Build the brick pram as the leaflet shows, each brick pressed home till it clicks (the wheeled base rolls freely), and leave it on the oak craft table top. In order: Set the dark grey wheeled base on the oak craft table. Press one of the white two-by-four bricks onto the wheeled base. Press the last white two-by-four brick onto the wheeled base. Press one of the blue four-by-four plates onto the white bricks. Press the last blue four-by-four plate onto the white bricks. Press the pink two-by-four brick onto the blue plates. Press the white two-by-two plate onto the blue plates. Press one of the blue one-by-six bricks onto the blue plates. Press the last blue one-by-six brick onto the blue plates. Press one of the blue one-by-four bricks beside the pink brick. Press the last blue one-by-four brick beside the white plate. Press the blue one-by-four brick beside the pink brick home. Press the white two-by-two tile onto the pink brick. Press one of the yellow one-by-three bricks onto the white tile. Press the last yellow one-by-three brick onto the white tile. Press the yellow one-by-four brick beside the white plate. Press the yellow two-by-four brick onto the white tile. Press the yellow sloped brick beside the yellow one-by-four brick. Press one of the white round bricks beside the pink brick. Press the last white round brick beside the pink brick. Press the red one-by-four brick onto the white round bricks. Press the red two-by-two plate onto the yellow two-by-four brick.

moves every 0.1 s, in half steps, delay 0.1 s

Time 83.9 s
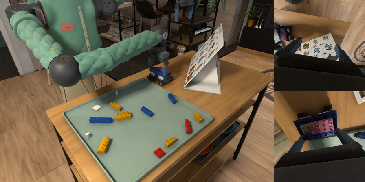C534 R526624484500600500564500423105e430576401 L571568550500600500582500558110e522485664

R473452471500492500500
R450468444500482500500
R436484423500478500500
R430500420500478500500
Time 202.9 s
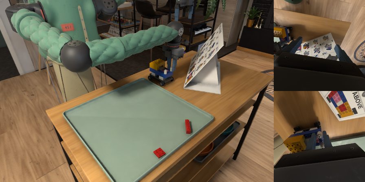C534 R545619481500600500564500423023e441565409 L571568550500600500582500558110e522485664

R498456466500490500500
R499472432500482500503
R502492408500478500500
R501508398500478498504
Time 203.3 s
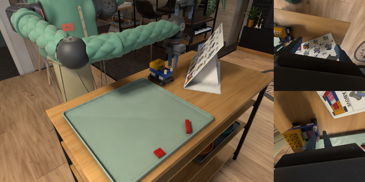C534 R545612474500600500569500428023e438561406 L571568550500600500582500558110e522485664

R501516398500478498500
R501516396500476500500
R501514398500476500500
R501514396500476500504
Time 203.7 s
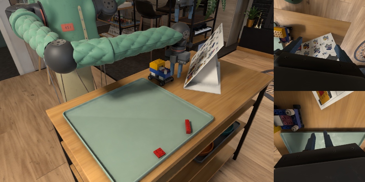C534 R546615451500600500580500441027e430561399 L571568550500600500582500558110e522485664

R501516396498478500500
R501516396498478500500
R501516396500478500500
R499514393500476500500
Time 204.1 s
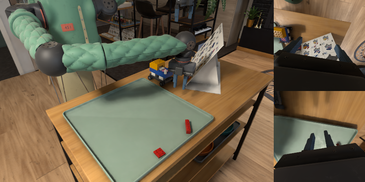C534 R547619429500600500589500455031e425561395 L571568550500600500582500558110e522485664

R501514396500476498500
R501514396498476498500
R500514401498478500500
R500514405498480500500
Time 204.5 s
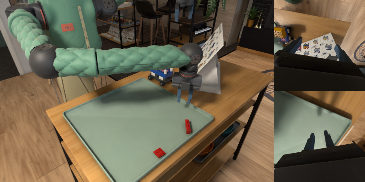C534 R548623406500600500596500472031e421562392 L571568550500600500582500558110e522485665

R500514422500482498500
R499514438500486498500
R498514458498490500500
R498510478498494500500
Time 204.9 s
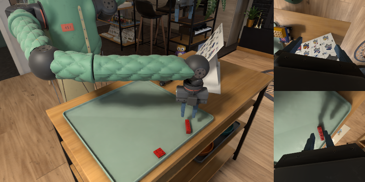C534 R548627389500600501599500485031e421563392 L571568550500600500582500558110e522485665

R499504492
hold
hold
R496516500
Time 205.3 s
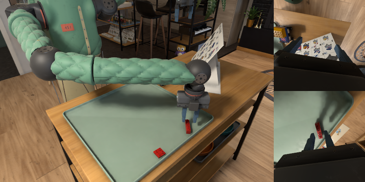C534 R549629386500600500599500488031e422564393 L571568550500600500582500558110e522485665

R496536500
R496540500
R498528500
R498512502
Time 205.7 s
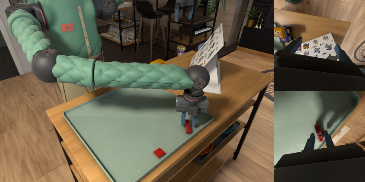C534 R548635386500600500599500487031e422567393 L571568550500600500582500558110e522485665

hold
hold
R496496500500500500468
hold
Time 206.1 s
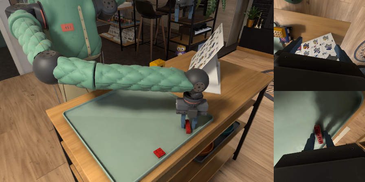C534 R548637386500600500599500487031e422568393 L571568550500600500582500558110e522485665

hold
hold
hold
hold
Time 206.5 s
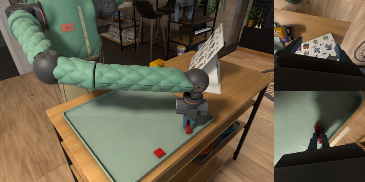C534 R548637386500600500599500487015e422568394 L571568550500600500582500558110e522485665

R498492502
R497474508500504500500
R496456520500508500500
R492448551500514500500
R489454585500520500500
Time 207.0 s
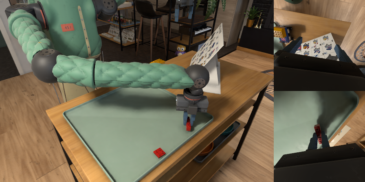C534 R548633387500600500599500485014e422566393 L571568550500600500582500558110e522485665

R489462605500524500500e507504507
R488468611500526500500e513506509
R488472609502524500500
R489472607502524500500
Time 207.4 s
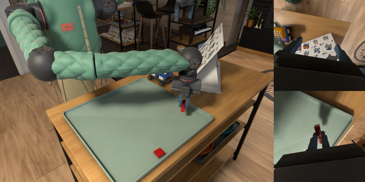C534 R546625408500600499595500468014e420564392 L571568550500600500582500558110e522485665

R490470610502526500500
R488472609500526500500
R488470611500524500500
R488470609500524500500
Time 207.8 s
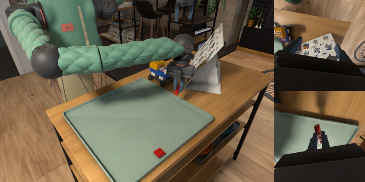C534 R544619431500600500587500451014e423562393 L571568550500600500582500558110e522485664

R488472609502526500500
R487472607502526500500
R487472607502524500500
R489474603500522500500
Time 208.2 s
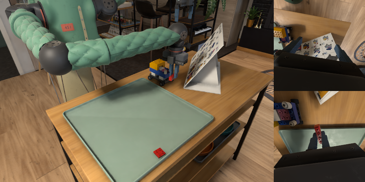C534 R542614454500600500577500436014e429561397 L571568550500600500582500558110e522485664

R490480589500520500500
R492486572500516500500
R493496550502512500500
R495504528500508500500
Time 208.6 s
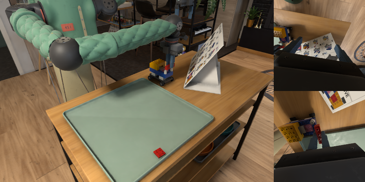C534 R541610473500600500566500425014e435560403 L571568550500600500582500558110e522485664

R495506512
hold
hold
hold
